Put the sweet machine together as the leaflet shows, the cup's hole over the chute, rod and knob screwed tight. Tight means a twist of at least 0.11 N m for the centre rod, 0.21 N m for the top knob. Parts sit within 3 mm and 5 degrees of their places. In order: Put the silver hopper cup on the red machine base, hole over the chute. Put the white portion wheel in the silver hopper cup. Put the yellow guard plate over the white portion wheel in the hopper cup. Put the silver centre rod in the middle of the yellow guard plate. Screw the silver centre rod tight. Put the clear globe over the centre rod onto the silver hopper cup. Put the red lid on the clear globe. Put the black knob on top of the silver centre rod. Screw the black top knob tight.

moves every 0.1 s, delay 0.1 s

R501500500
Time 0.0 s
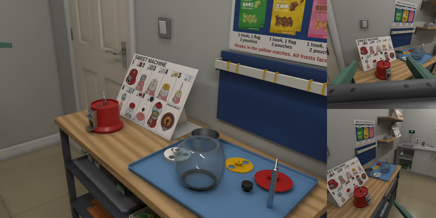C522 R345550546599506510511487401110e306473491

B501498500
B502491500
B503483500
B505474500
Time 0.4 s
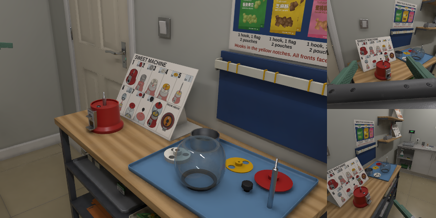C522 R347550545599506510511487401110e307473490

B507466501
B509459501
R501500499 B510453500
B512447500
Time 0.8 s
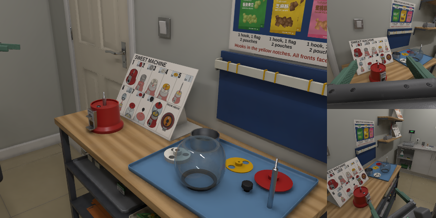C522 R360550535599506510511487401110e319473481

B513443501
B513439501
B513435501
B514433501
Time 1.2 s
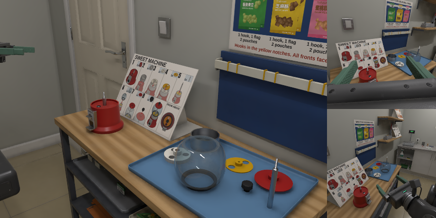C522 R381550519599506511511487401110e339473466

B515433500
B514434500
B514435501
B513438501
